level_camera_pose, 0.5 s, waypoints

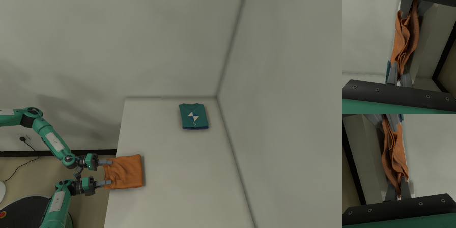R -282 990 425, 96 13 23, 13 -99 2, 8. L -299 988 536, 99 12 3, -12 99 0, 7. Base. Camera 1018, 3 73 68, 100 -4 0
R429748356596513523513401502008 L425747384599512503488599500007 B500500500

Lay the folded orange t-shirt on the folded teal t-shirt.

R429745356596519523519402502008 L425744384598518503482598498000
